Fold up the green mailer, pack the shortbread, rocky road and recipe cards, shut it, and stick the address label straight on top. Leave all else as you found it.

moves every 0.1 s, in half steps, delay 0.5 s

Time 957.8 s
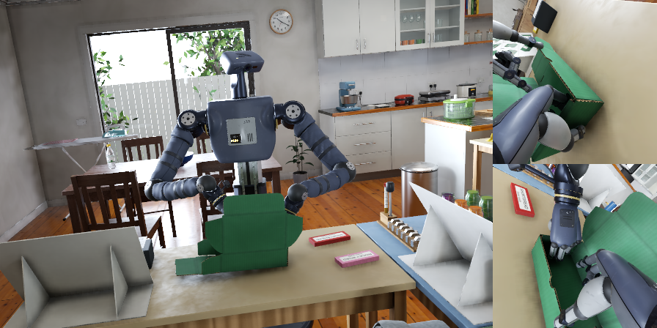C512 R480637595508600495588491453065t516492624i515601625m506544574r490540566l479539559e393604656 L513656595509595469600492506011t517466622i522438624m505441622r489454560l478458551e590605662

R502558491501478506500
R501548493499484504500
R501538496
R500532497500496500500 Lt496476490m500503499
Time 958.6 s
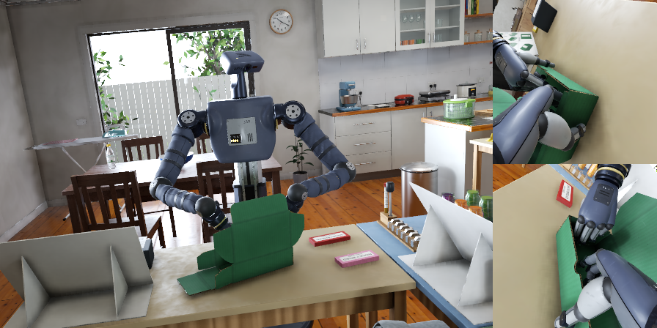C512 R478656589500600500600500494065t515492624i515601625m506544574r490540566l479539559e402602647 L513656595510595469599492506008t519464622i522438625m506445621r489454561l478458551e590605662

Rt499503501 Lt494477490i500513495
Rt499504501
hold
R497528503502500510500t499505501
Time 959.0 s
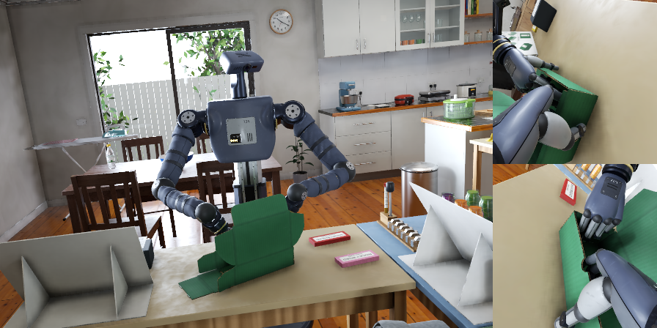C512 R479659589502600499600497496067t515491624i515601625m506544574r490540566l479539559e404603647 L513656595510595469599491506007t519464623i522438625m506445622r489453561l478458551e590605661

R499516502503500515500
R505512504503504515500 L502506501
R512512510501510511500i501498501 L510506500t493477489m500501499
R519514515501514508500i501499500 L521506499500504503500
R523516519502516507500t501499500 L528506497
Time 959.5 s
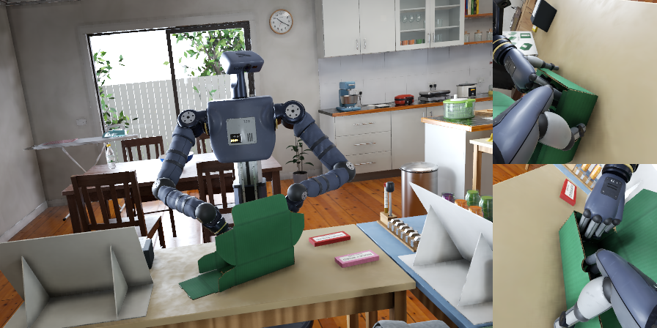C512 R479659589502600499600498496067t515491624i515601625m506544574r490540566l479539559e404603647 L513656595510595469599491506007t519464623i523439625m506446622r489453561l478458551e590605661

R529516521502518507500t501498500 L535506495499504504500t492477490
R532516523504520508500t501498500 L536506493499506504500
R536516526504522508500 L539506493
R539516528503524505500t500499500 L540506491502504504500
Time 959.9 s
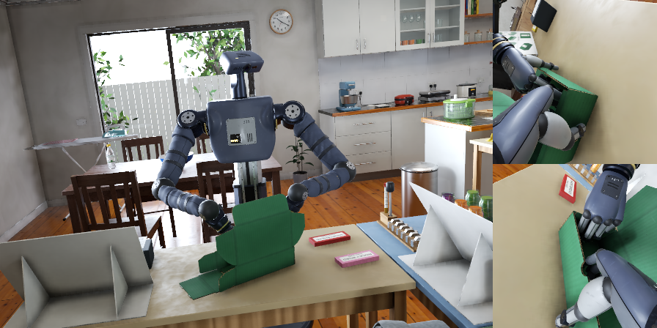C512 R481658590498600499599502490062t514495625i514601625m506544574r490540566l479539559e404603647 L515656595510595469599491505007t519464622i523439624m506445621r489453561l478458551e591604662

R540516530503524505500i503498501 L540506491502504504500
R542516528502522507500 L542506490499504504500t492476490i498511496
R543516527502522507500i504498502 L540506491499504504500
R543516527503522505500i505497502 L540506491t493475489i498510497
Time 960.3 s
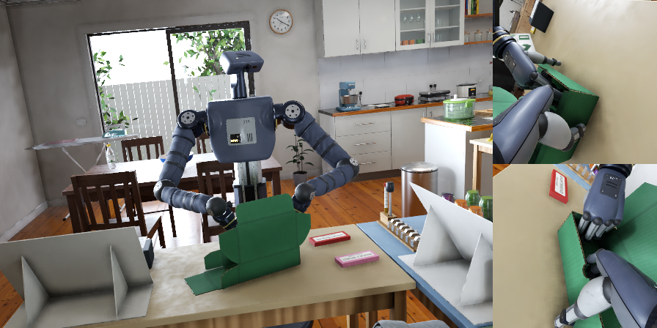C512 R487658594497600500597503475065t515493625i513602624m506544574r490540566l479539559e406606649 L522656594509595469600491503007t518465622i524439624m506445621r489453561l478458551e596601663

R540516527505520507500 L537506492501502506500m500502500
R540514524505518507500 L535506492501504506500i499508497r500501499
R537516522503516505500i505496502 L533506491
R531516519505514504500 L527506491498502506500m500502499
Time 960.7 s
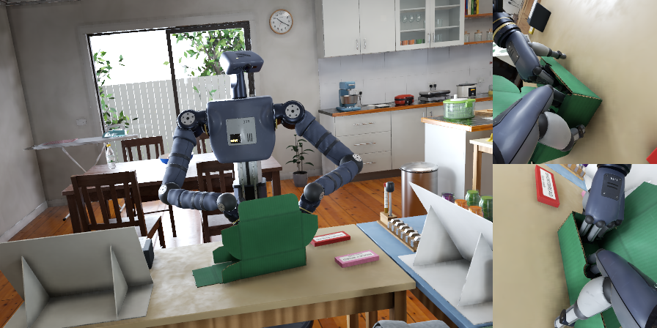C512 R496658599498600500591502458066t515492624i513602624m506544574r490540566l479539559e410610653 L529656593509595469600490499008t517466623i524441624m506445622r489453561l478458551e600598664

R522516515506510505500i506496502 L521506493t495473488
R510514510 Lr501502499
R504516508 Li499506498
Ri505495502 Lt496473488
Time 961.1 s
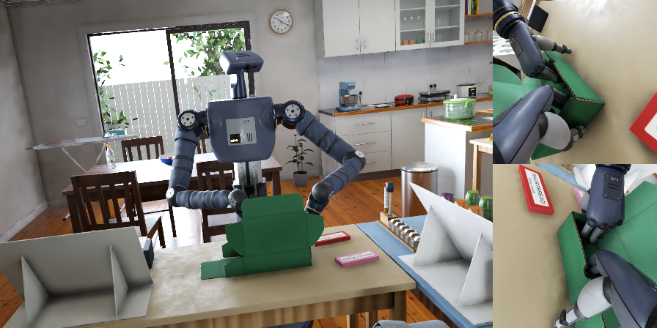C512 R504658603498600501583502445066t515492624i514602625m506544574r490540566l479539559e417614656 L536656592508595470599490497008t515466623i524442624m506445622r489452561l478458551e602595665

hold
L505506494507498511500t495478491i499503499m500501500
L508504496518496519500t494481493i499501499m500498501
Ri504495501 L511504496524492524500t494483494i499500500m500497501
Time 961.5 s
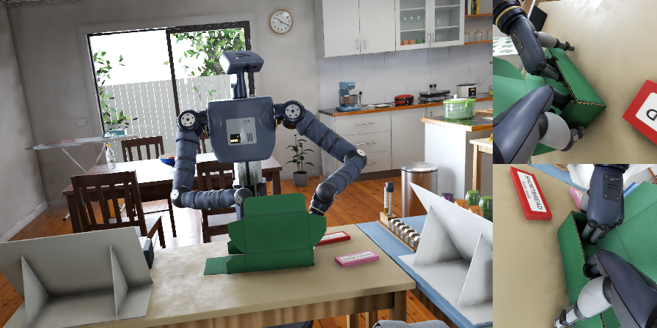C512 R507658604498600501581502441066t515492624i515602625m506544574r490540566l479539559e420615658 L538656592508595469599490496008t515467623i524443623m506444622r489452562l478458551e603595665

Ri503494501 L512504494528492525500t497483494i500498500m500497501
Ri501493502 L512506494530492527500t506482495i499500500m500500499
Ri501492502 L512506494530492529500t507481495i499500500r500502499
L515508494524492524500t508480495i500501500m500500499
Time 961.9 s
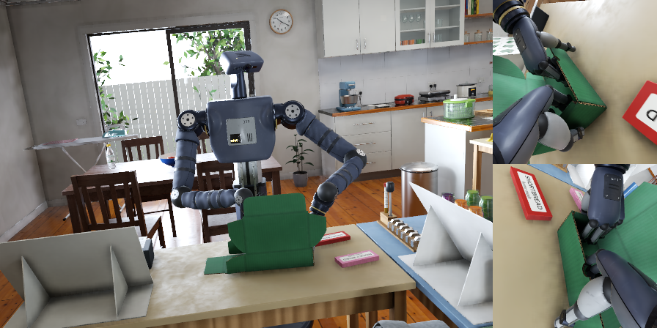C512 R507658605498600501581502441066t515492624i517602625m506544574r490540566l479539559e420615658 L538656592504597474600495496011t513469624i523443623m506444623r489452562l478458551e603595665

Ri500492502 L515510494516494515500t508480495i501500500m500499500
Ri500492501 Li501499500m500499501
Rt500501500i499495501
Rt500506501i499493502m500500499r500500499l500500499
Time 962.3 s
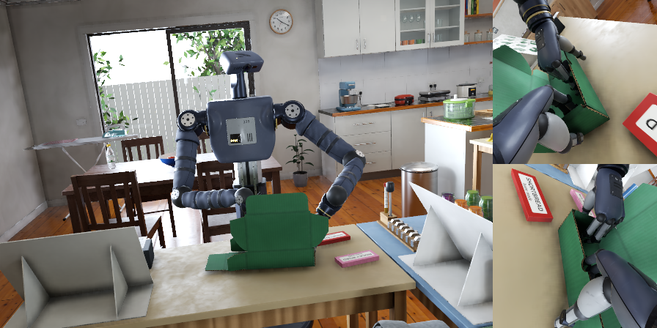C512 R508658605499600501581502441066t515492624i517603625m506544574r490540566l479539559e420615657 L538655593492599491600508500018t508475625i522442623m506442623r489452562l478458550e601595663

Rt500510502i499489503m500500497r500500497l501500497
Rt500509502 Lt508480496
Rt500505501m500500497r500500497l501501497 Lt507485497i500497501m500497501r500504500l500501502
Ri501489503m500500497r500500497l501500497 Lt507494499i500492502m500492502l500502506
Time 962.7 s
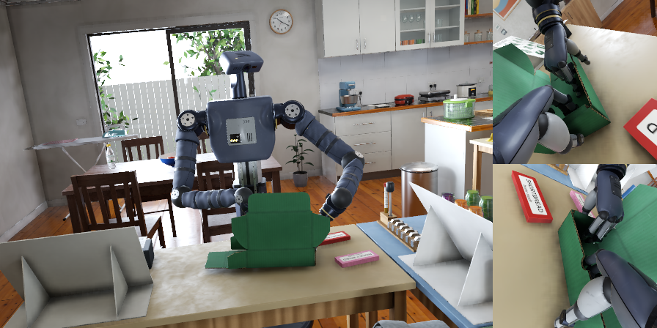C512 R508658605499600501581501442066t515493624i516603624m506544574r490540566l479539559e420615658 L538655593486599496599514501020t508477625i523442623m506441623r489452563l479457550e600596662

Rt500501500i501488503m500500497r500500497l500500498 Lt506499500i501489502m500489502r501505502l500503508
Rt500501500m500500497r500500497l500500498 Lt506499499r501505502l500502507
Rt500490498i501498501m500500505r499501504l500500504 Lt505497499r501506501l499501506
Rl500500504 Lt505495499r500505501l499501505
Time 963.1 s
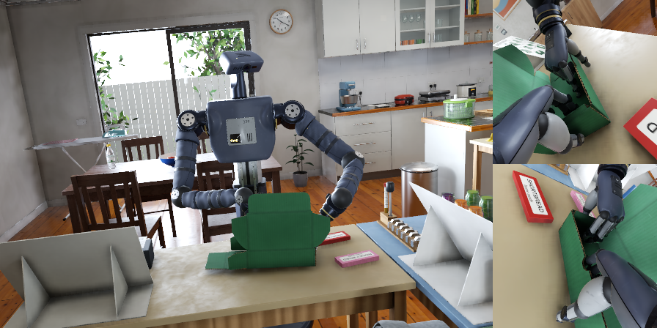C512 R508658605499600501581501442057t515502626i514604624m506544571r491540563l479539556e420615658 L538655593486599496599514501021t509477625i523441624m506441623r489452563l479458550e600596662

Lt504494499r500506501l499501505
Rm500500502r500500502l500500502 Lt503493499r500506500l499500506
Ri501494502 Lt503492499r501506500l500500506
Ri501492502 Lt502490499r501506500l500500506
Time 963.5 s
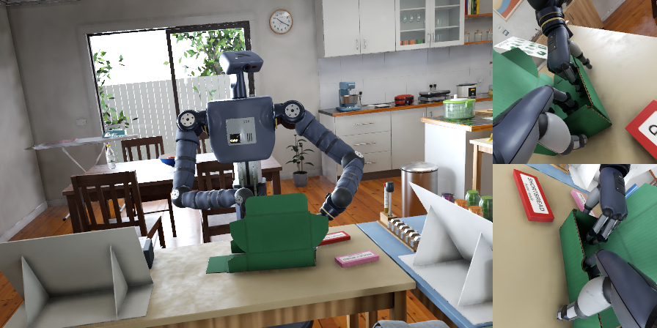C512 R508658605498600501581502442056t515501626i515601625m506544569r490540561l479539555e420615657 L538654593485599496599515502035t514480625i524430626m506430625r490454566l479460555e600596662

Ri501490503 Lt502489499r501507500l500500504
Ri501488504 Lt502487498l501500500
Ri501486504 Lt501486498r501507500
Ri501485504 L510514500t501484498l501500498
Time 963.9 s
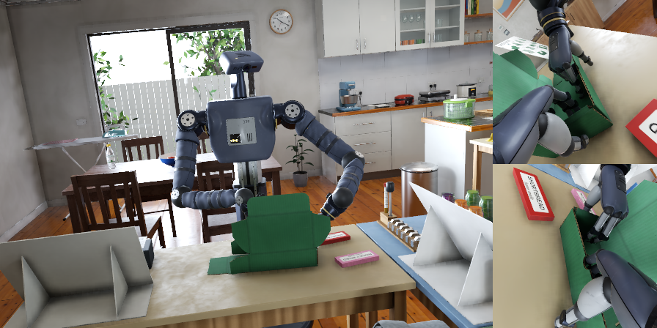C512 R507659605498600502581502442067t515493624i515607623m506544574r490540566l479539559e420615657 L538654593485599496599515502037t515482625i524430626m506430625r489458566l478461560e600596662

Ri501484504 L508492499506496499500t501483497l500500498
Ri501483505 L508470496506496492500t501481497r500505500l500500498
Ri500483504 L503450493503496493500t500480497r500503499l500500498
Ri501483504 L497442495502498491500t500482496r500501497
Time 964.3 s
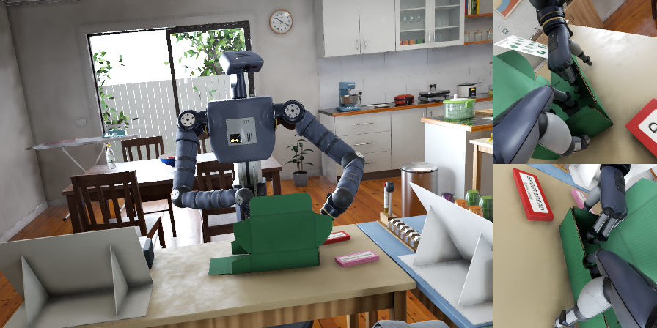C512 R507659605498600502581502442068t515493624i515608623m506544574r490540566l479539559e420615657 L539654593485599497599515502038t516483625i524430626m506430625r490460565l479461563e600596661

L494442495502498488500r500496500
L492448494502500488500t500491497r500495500
L494468495501500493500
Ri502489502 Lt499502501
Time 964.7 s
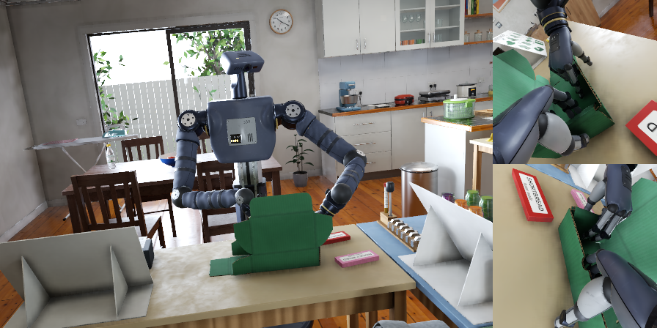C512 R508658604498600501581502442065t515493624i514602625m506544574r490540566l479539559e420615657 L540648592492600499600508504030t517475624i524430626m506430625r490465566l479461560e602593660

Ri502490502 Lt499510503
Lt499512503
Lt499510502
Ri503491502 Lt500505501
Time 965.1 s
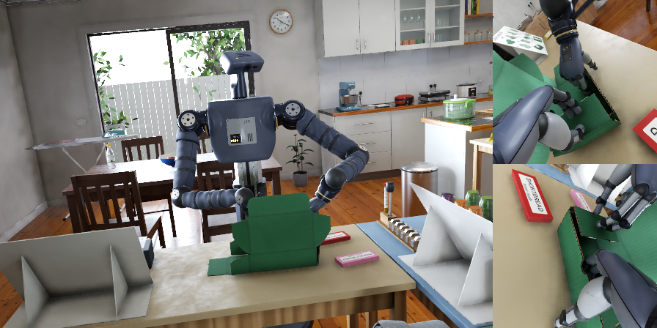C512 R508658605499600501581502442064t515493624i514599626m506544574r490540566l479539559e420615657 L539638591500600499600500504019t516464621i524430626m506430625r491461566l479461560e603589657

L500500500
Ri503491502 L500500503
Ri502491502
Ri502492502
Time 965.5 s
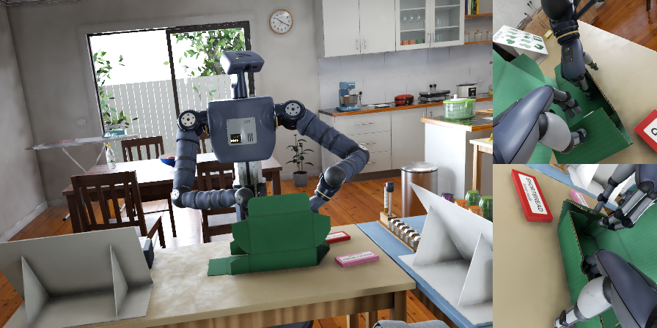C512 R508658604499600501581502442064t515493624i514599625m506544574r490540566l479539559e420615658 L539638591500600499600500504028t515473624i524430626m506430625r491460566l479461560e603589657

hold
hold
R495498503e500492487 L507494498500498503500t500507500i500493500m500493500
R496468502 L520482498499496507500
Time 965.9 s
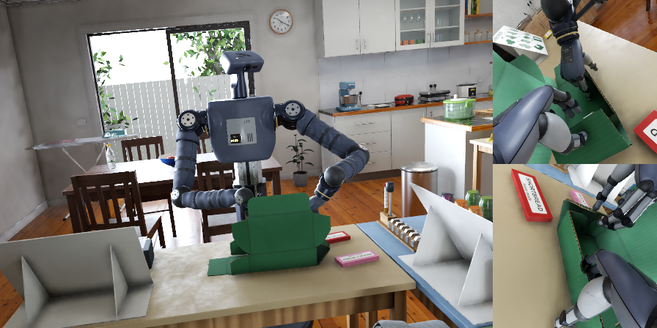C512 R508658604499600501581502441064t515493624i515600625m506544574r490540566l479539559e420615658 L539638592500600499600500504032t515477625i524430626m506430625r491460566l479461560e603589657

R498434499i501494502 L526482500498494512500
R501412496i499505499 L524492502499494514500
R500420487500492500500i499508498 L523500500499492517500
R500440474500480500500i499507498 L524504499498490519500
R501468467500470500500i499504499 L521506499498490519500
R501490467500466497500 L521506499497492516500
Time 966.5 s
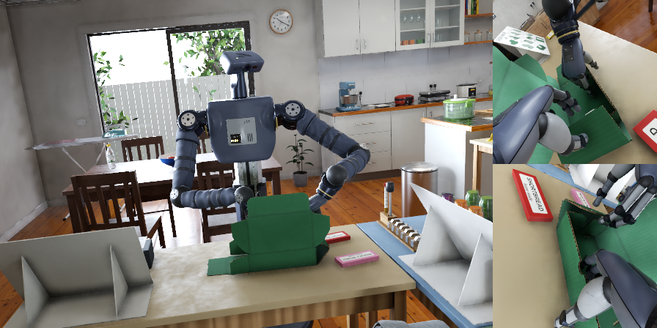C512 R507656605497600503581504442061t515493624i517593627m506544574r490540566l479539559e419614656 L541636591498600499600502506042t515481625i524425626m506425625r491460566l479461560e605588658

R499502466501466496500 L523506500497492516500
R499504466500466497500 L522506502498492519500
R499504466498466496500 L520508501498492519500
R499506466498466496500 L516510500496494517500
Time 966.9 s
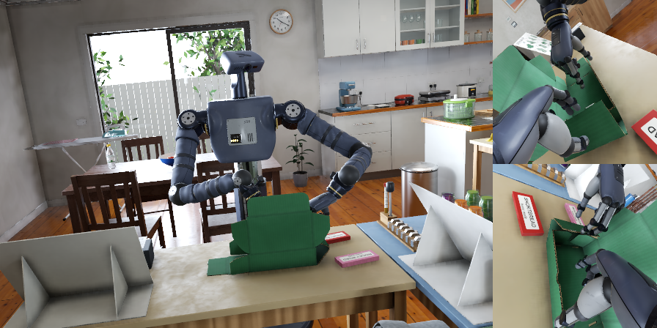C512 R507638601496600502587504450064t515493624i516600626m506544574r490540566l479539559e419607646 L547635591483599497598517513045t515484625i524423626m506423625r491460566l479461560e609587665

R501522470498470496500 L510512500496496517500e497510513
R502546476500478497500 L506516502496496517500
R500562484500488500500 L504518501496496517500
R499564492498494499500 L502518501496496517500
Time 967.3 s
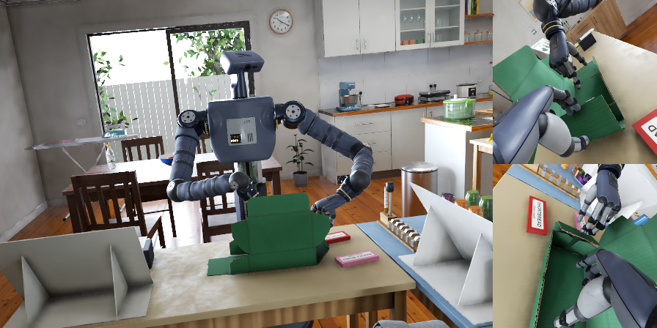C512 R507638594497600501596503471065t515493624i515601625m506544574r490540566l479539559e420603641 L550636591472596494594528518045t515484625i524423626m506423625r491460566l479461560e610588669

R500556497 L502520501495498519500
R498548499 L500522503495498519500
R498538499 L499524502496498517500
R500530500 L494526501496500515500
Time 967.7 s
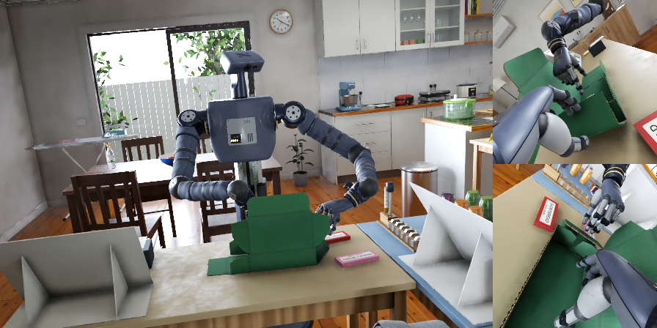C512 R507645587500600501600500494065t515493624i515601625m506544574r490540566l479539559e425600638 L553639591458590490588543520046t515484625i524423626m506423625r491460566l479461560e608592673

R500526500 L494518501497500510500
R497532500 Li499500500
R496536502 L500504497
R494536501t499504501
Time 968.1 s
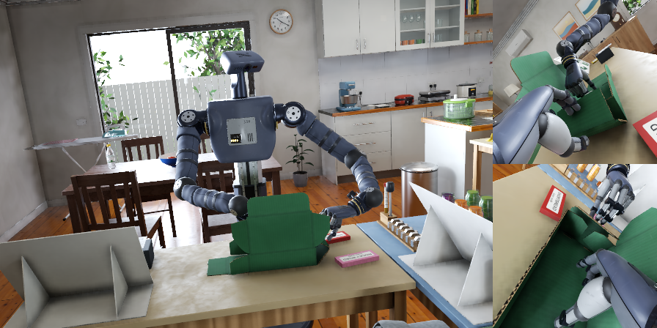C512 R507657586500600500600500496065t515493624i515601625m506544574r490540566l479539559e428603640 L553643591446583486580556520046t515484625i524423626m506423625r491460566l479461560e604598675

Rt499505501i500503499
Rt499506502 Li501500500
Rt499507502i500504499
L492504494501502498500
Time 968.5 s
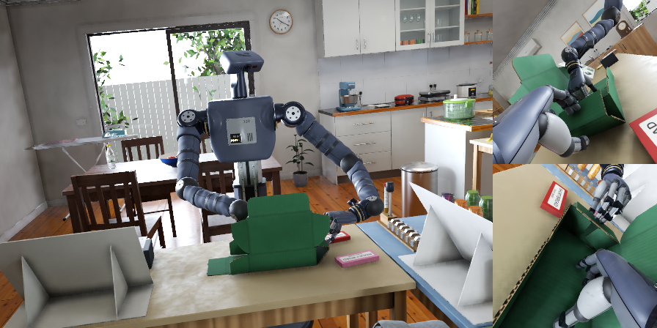C512 R508659586501600499600499496067t515489623i515599626m506544574r490540566l479539559e429603640 L551645592440579484576562519046t515484625i524423626m506423625r491460566l479461560e601601675

Rt499508502i500505498 L478502495501504498500
Rt499508502 L470502496501506498500
Rt499509502 L467502497501508498500
Ri500505498 L465500495503508497500
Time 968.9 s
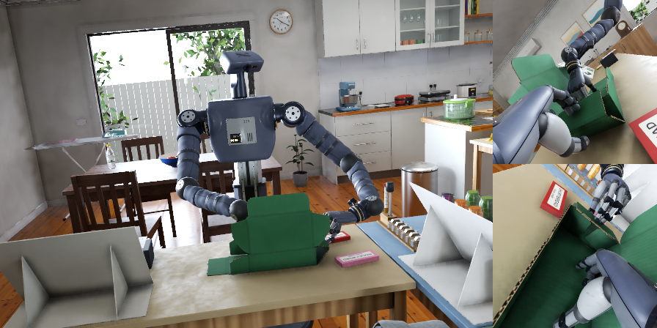C512 R508659586501600499600499496067t515489623i515599626m506544574r490540566l479539559e429603640 L551645592441579484576561519046t515484625i524423626m506423625r491460566l479461560e601601674

Rt499510502i500506498 L465498495503508493500
Rt499511502i500506497 L469498493504510485500
Rt499512502i500506497 L475500493505510478500t500498500e510480478
Rt498512503i500506497 L479504494504508473500t500498499e512476476
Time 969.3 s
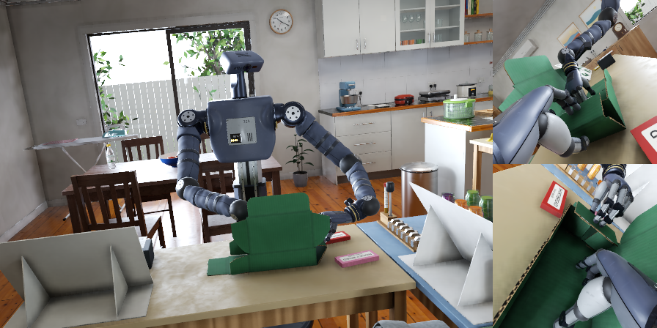C512 R508659586501600499600499496067t515489624i515599626m506544574r490540566l479539559e429603640 L547645592441580486578560517046t515484625i524423626m506423625r491460566l479461560e601601674

Rt498513503i500507497 L487508494504508473500t500497499e509480476
Rt498513503i500508496 L494508495503506480500
Rt498514503i500509496 Lt501497500
Ri500509496 L499504494501500498500t501497500
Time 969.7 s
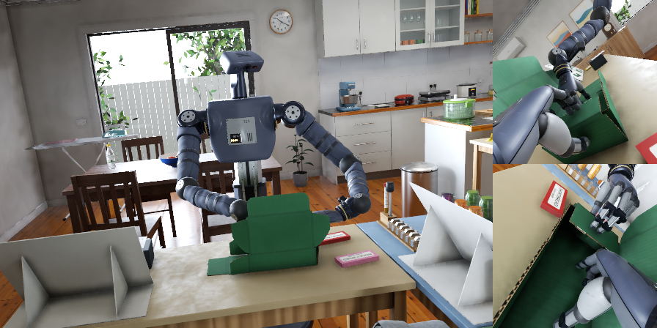C512 R508659586501600499600499496067t515489623i515600626m506544574r490540566l479539559e429603640 L539645592450586493585551512047t515485625i524423626m506423625r491460566l479461560e600599669

Ri500510496
Rt498514502i500510495 Lt501498500i500501500m500501500
Ri500510495 L501508496501502496500t501499500i500506500m500505500
Ri500510495 L501512498503502487500
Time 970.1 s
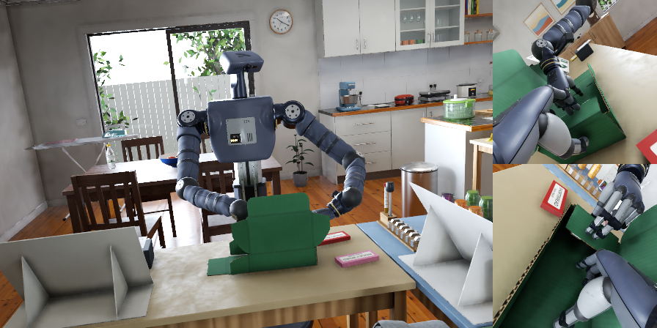C512 R508659586500600499600500496067t515490624i515601625m506544574r490540566l479539559e429603640 L537645593463593496592537509047t515485624i524423626m506423625r491460566l479461560e602596665

Rt498515503 L499514502502502481500i499506500m500499500
Rt498516503i500508496 L500514503502502481500t501492499i499503499m500502499
L503516503503500487500t500491499r499499498l500500498
R496534502503500497500 L504518498501500496500t500491499m500504499
Rt497517503i500505497 L505518497500502503500i500503500m500503500r500499498l500499498
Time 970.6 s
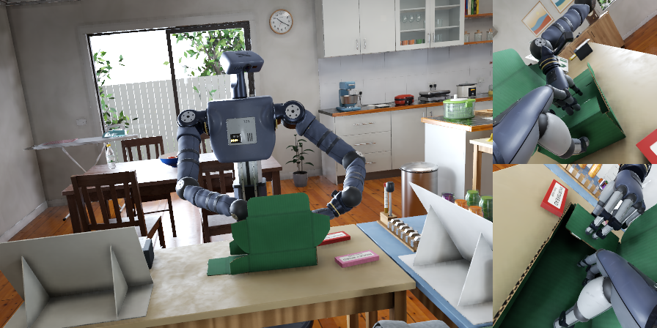C512 R508659586499600499600501496069t515490624i515605624m506544574r490540566l479539559e430602640 L538646593466594497594534508044t515485624i524426626m506425625r491460566l479461560e602596665

L508518496499500507500t501494500i500505500m500504500r500499498l501499498
L507520495499500507500t501493499i500506499m500504499r500499498
Rt498517503i501504497 L504524495t501492499i500505499m500504499r500500498l500500498
L503528497t500490498i500505499m500504499
